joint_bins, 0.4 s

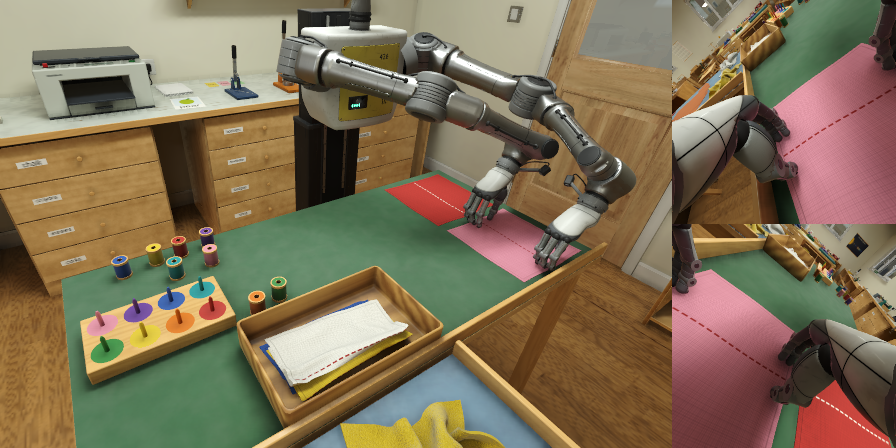R joints 94 -8 -103 42 -84 101 -24, 549 133 776, 0 0 -100, 0 -100 0, 43, tips 14 21 134, 25 81 135, 7 81 135, -11 81 131. L joints 74 33 -75 52 121 -62 -69, 755 130 776, 0 0 -100, 0 100 0, 43, tips 14 -21 135, 25 -81 135, 7 -80 135, -11 -82 131. Torso joints 644. Base. Camera 1100 -758 1360, -69 47 -55, 54 84 4

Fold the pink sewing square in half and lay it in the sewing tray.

128 128 128 129 128 128 128 79 129 133 128 128 124 128 128 124 128 128 124 128 128 129 128 130 128 128 129 80 129 123 127 128 134 128 128 134 127 128 132 128 128 128 128 128
